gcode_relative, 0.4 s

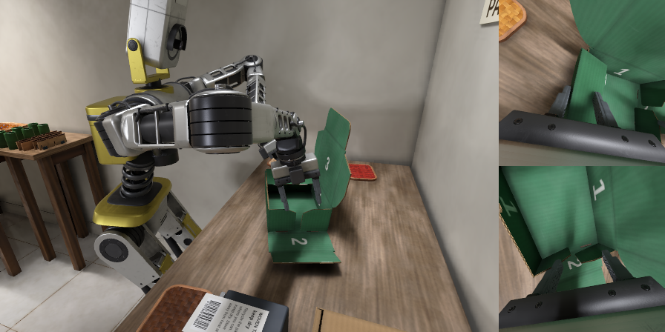R 440 -133 92, 23 2 -97, 97 4 23, 74. L 416 90 80, 51 -17 -84, 4 -97 23, 42. Base. Camera 351 -780 465, -7 92 -38, 100 6 -3

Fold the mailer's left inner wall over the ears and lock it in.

T1 G91 G1 X3.6 Y-9.6 Z-3.7 A-0.4 B5.8 C0.3 S73.6
T2 G91 G1 X0.2 Y-0.1 Z-0.5 A-0.3 B0.0 C-0.2 S41.9
